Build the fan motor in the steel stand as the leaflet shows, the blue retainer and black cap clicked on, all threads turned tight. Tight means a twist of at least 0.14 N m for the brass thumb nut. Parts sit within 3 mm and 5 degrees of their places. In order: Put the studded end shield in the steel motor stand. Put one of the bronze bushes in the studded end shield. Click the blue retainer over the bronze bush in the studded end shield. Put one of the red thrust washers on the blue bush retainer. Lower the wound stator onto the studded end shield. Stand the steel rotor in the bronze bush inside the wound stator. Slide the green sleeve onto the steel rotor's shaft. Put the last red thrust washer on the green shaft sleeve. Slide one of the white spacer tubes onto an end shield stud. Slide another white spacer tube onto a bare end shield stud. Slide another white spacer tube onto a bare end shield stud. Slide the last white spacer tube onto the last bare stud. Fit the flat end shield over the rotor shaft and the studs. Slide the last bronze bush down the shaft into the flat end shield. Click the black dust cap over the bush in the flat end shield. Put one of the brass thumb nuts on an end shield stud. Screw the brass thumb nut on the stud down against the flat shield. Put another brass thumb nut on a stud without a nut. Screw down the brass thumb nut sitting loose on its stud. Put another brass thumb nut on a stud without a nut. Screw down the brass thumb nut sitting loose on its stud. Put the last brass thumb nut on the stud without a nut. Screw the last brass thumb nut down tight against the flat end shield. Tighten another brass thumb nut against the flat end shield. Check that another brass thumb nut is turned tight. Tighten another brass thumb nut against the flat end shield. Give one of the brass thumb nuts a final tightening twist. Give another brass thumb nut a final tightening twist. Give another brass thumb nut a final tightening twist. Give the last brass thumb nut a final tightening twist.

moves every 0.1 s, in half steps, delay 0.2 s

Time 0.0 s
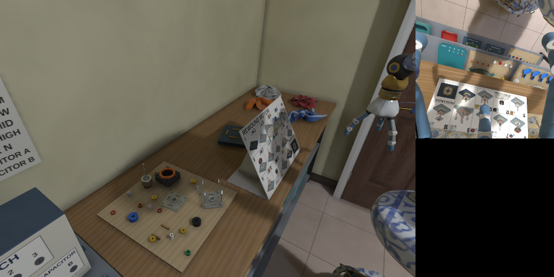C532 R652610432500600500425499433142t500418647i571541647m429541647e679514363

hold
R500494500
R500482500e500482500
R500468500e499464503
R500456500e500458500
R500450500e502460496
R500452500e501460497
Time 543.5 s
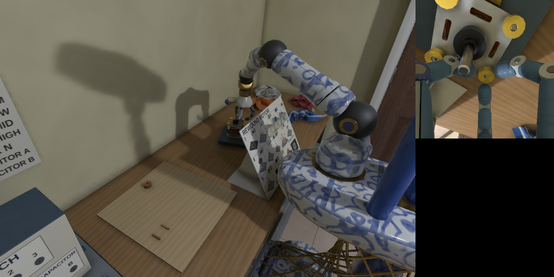C532 R548645530500600500541500591026t500479633i519510633m482510632e558543459

R499468498500470500500
R499470498500466500500
R499470496499466498500
R498470491499466498500
R497472489500466500500
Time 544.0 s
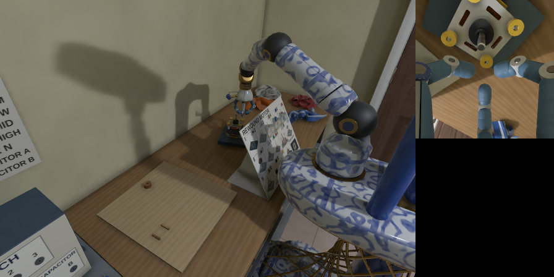C532 R548636529500600500517500598026t500479633i519510633m482510632e560537457

R494476484500466500500
R493478480500466500500
R493484476498466500500
R492492471498466500500
R490500473500466500500
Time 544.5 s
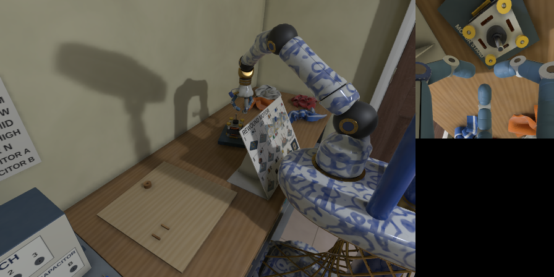C532 R547629526500600501487499599026t500479633i519510633m482510632e562531454

R490506473500466500500
R492512473498466500500
R493518478498466500500
R494522484500466500500
R495526488500466500500e496506501
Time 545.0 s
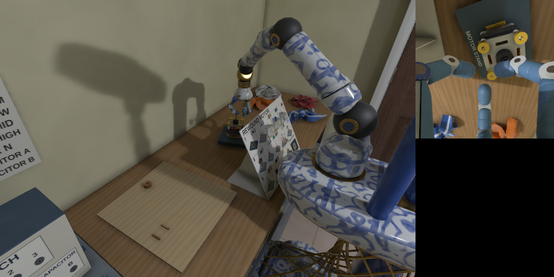C532 R544630518500600500455500589026t500479633i519510633m482510632e564526450

R498528493500466500500
R499530496500468500500
R500530498500476500500
R502526500500484500500
R500516500500492500500
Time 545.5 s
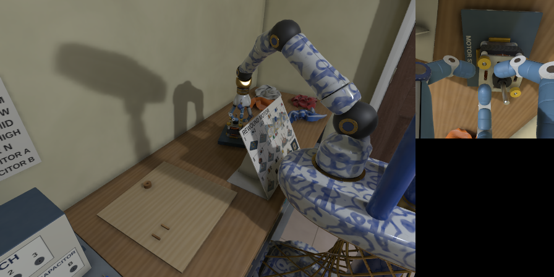C532 R543637515500600500429500570026t500479633i519510633m482510632e563527451

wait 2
R500500500500500500500
hold
R500506500
R502512500500502500500
R502516500
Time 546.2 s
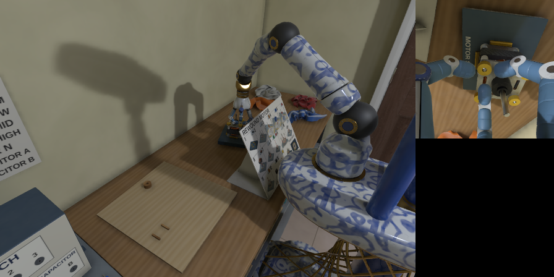C532 R543641515500600500423500564026t500479633i519510633m482510632e563529453

R502516500500502500500
R502512500
R500508500
hold
hold
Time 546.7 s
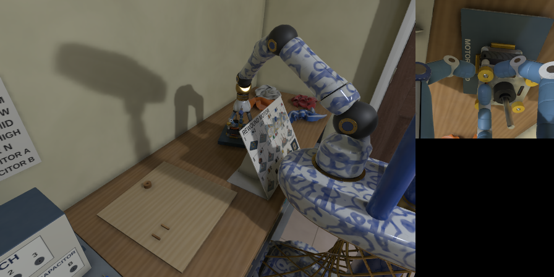C532 R544645515500600500424500565026t500479633i519510633m482510632e563531454

hold
Rt500505500i495498500m504498500
hold
Rt500505500i495497500m504498500
Rt500504500i495497500m504497500
Rt500504500i500499499m500499500
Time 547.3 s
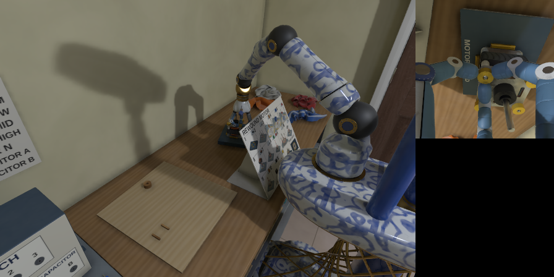C532 R544646515500600500424500565020t500482633i515509633m484509633e563532455

Rt500501500i500500499
Rt500506495i488494491m511494492
Rt500513489i479488483m521489483
Rt500515488i477487480m523487480
hold
hold
Rt500513490i480490484m519490484
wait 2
R500500500500516500500
R500500500500532500500
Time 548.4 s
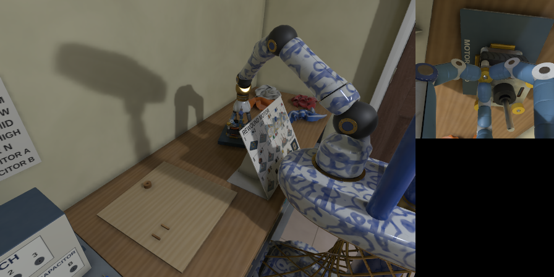C532 R543646515500600500424500565014t500486632i513507632m486508632e563532455

R500500500500534500500t500514489i478490483m520489483
R500500498500532500500t500515488i476489480m522487480
R500500498500522500500t500517486i473489477m524485477
R500500500500512500500t500518485i472489475m524484475
R500500500500510500500
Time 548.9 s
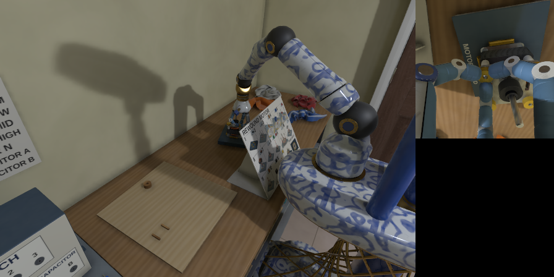C532 R543646515500600500442500582014t500487632i514506633m487509632e561532454

R500500500500510500500
R500500498500508500500
R500500498500508500500
R500500500500510500500
R500500500500510498500
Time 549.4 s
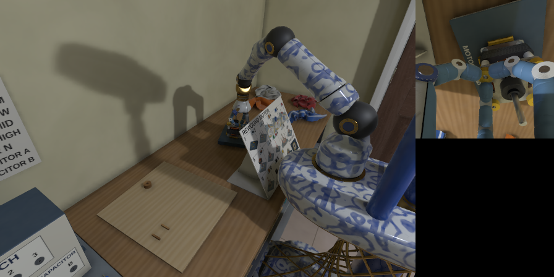C532 R543646515500600500451500587014t500487632i515506633m487509632e561532453

R500500500500508498500
R500500500500508500500i471490475m524483475
R500500498500510500500
R500500500500510500500
R500500500500508500500
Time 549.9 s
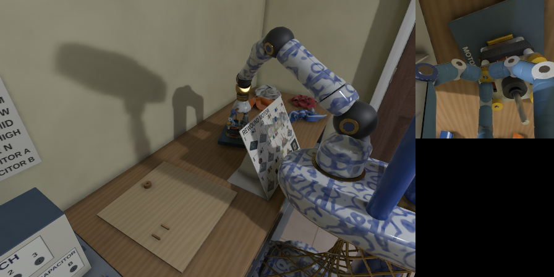C532 R543646515500600500457500590014t500487632i515506633m487509633e560533453

R500500500500508500500
R500500500500510500500i471491475m524482474
R500500500500510500500
R502500500500508500500
R502500500500510500500
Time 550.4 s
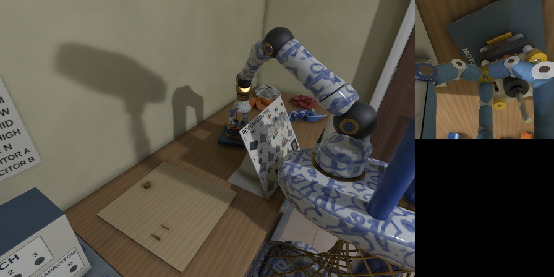C532 R543646515500600500465500594014t500487632i514506633m487509633e559533453

R500500500500510500500i470492475
R500500500500510500500
R500500500500510500500
R500500500500508500500
R500500500500508500500
